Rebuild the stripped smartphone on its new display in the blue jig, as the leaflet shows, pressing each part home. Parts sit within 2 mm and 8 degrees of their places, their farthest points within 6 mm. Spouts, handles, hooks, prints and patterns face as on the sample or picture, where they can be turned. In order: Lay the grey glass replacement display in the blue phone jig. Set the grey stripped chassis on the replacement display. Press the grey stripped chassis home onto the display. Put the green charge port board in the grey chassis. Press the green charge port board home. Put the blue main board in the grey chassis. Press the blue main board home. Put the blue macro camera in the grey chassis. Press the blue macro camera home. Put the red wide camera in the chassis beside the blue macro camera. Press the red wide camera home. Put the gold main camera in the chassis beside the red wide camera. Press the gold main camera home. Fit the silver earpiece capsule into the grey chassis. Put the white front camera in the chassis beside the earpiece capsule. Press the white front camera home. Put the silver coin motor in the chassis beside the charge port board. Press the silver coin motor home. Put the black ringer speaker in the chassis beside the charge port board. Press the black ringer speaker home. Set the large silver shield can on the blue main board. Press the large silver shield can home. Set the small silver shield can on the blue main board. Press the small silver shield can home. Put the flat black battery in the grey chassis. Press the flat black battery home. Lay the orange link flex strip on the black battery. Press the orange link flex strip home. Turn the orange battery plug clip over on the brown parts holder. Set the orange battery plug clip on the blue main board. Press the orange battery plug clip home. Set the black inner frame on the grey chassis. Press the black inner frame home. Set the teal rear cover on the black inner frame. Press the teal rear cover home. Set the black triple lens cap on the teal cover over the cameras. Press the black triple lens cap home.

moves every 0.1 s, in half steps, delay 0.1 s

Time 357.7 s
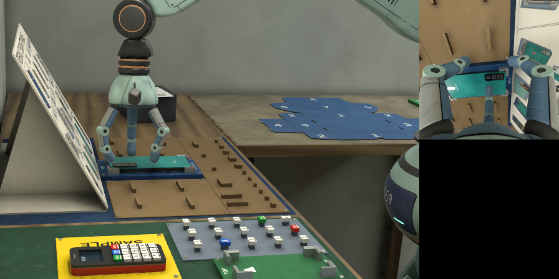C516 R468598567504599487406508532076t500454647i540523646m461523646e542494579

R502500489494466499500
R501500494497482499500
hold
hold
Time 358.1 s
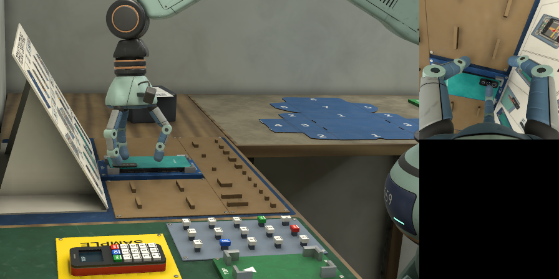C516 R469598564509598484401509503076t500454647i540523646m461523646e541496579

hold
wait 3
R500504500502500499500
R500510500504500500500
R500512500
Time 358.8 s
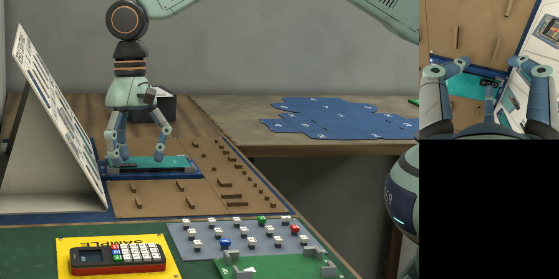C516 R469598564509598485401510503076t500454647i540523646m461523646e541497578

R500510500
R500508500
R500510500
R500516500
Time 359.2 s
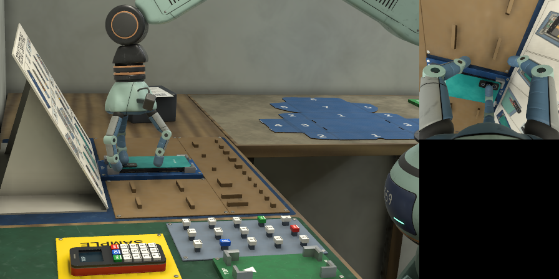C516 R469600564509599486401510504075t500454647i540523646m461522646e540498578

R500524500
R502530499
R503532498m497502503
R504532495m496503504
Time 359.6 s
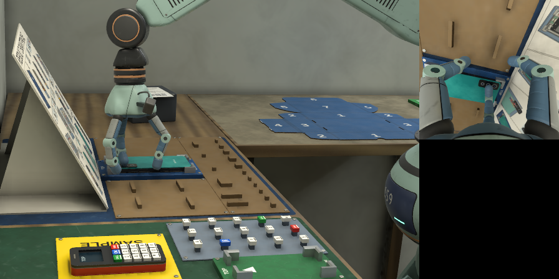C516 R468602565507599488400508504073t500454647i540523646m464520643e540498578

R504532495m495504505
Rm494505506
R506530494m492506506
R506520494m491506507
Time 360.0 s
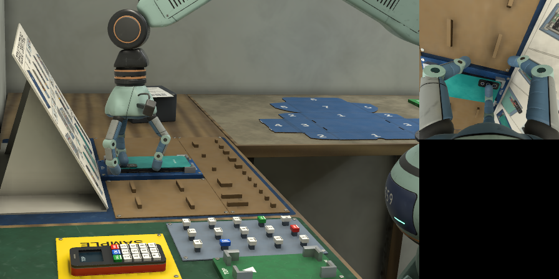C516 R468602565506599489400507504072t500454647i540523646m465520643e540498577

R506510494m490507507
R504498495m490507506
R502490496m490507504
R500488500m491506502
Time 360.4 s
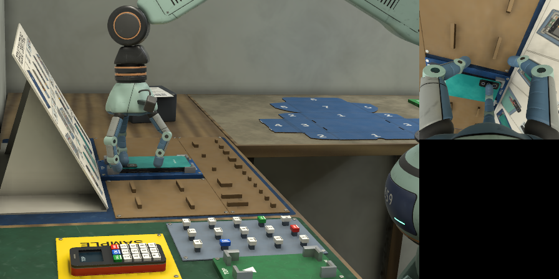C516 R469600564508599488400508504076t500454647i540523646m461523649e540497577

R498488501
R500490500m503498498
Rm506496497
Rm506496497
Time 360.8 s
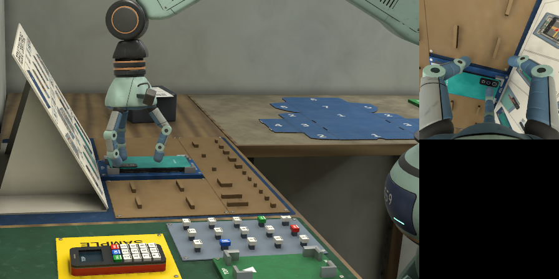C516 R469598564509599486401509504079t500454647i540523646m456526649e541497578

hold
Rm501499499
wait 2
R500496500t500488500i510506500m489506500
R502488499t500478500i519511500m480511500
R507476500t500480500m482510500
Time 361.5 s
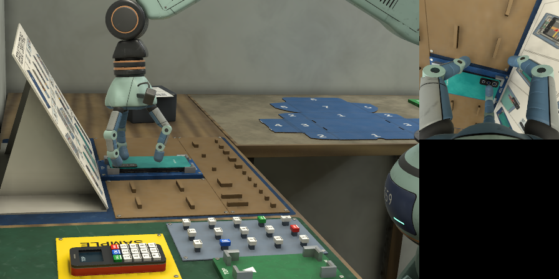C516 R469598564509599486401510504080t500452647i541524646m459524647e541496578

R517468501
R535458503504500502500
R558452505507500503500
R574444505507500503500
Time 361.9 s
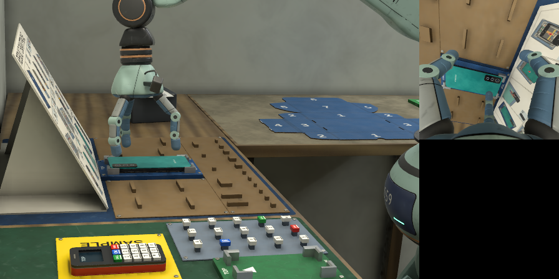C516 R475589565508599488400508504119t500432647i558533646m441534647e549485578

R583442506507500503500
R584442508507500503500
R584444508508498502500
R585446507508498502500
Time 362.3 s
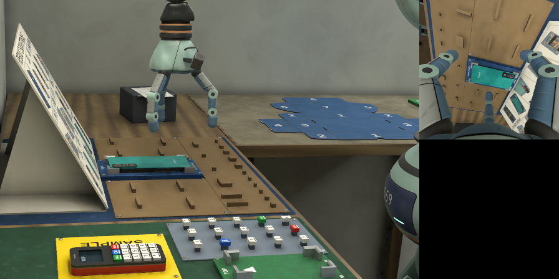C516 R492577567504600493400505504119t500432647i559534646m441534647e566468578

R585450507508500502500
R578458507507500503500
R571464507507500503500
R553476504
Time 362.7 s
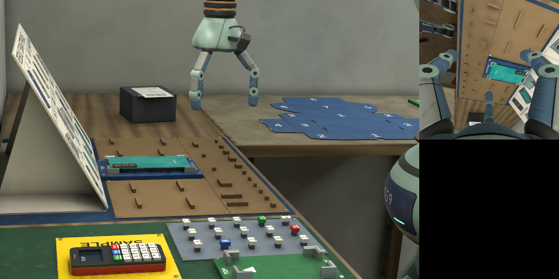C516 R508568568502600498400502504119t500432647i559534646m441534647e581459579

R533486503503500498500
hold
R503498501
R500500500500500500500
